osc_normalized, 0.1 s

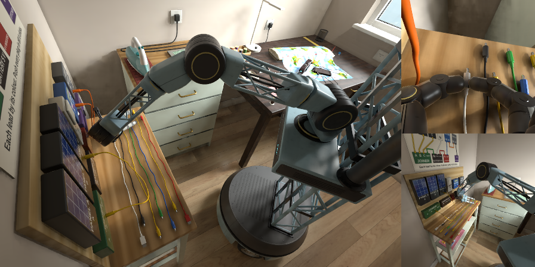R 955 215 751, 54 -54 -65, -62 -78 13, 4, tips 0 -17 158, 30 121 160, 0 11 161, -30 121 160. Base. Camera 335 702 1519, 18 -64 -75, -92 -37 10

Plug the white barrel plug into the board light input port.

[0.000, -0.003, 0.030, 0.000, 0.000, 0.000, 1.00, 0.000, 0.000, 0.000, 0.000, -0.014, 0.009, 0.000, 0.000, 0.000, 0.000, -0.013, 0.012, 0.000, 0.000, 0.000]
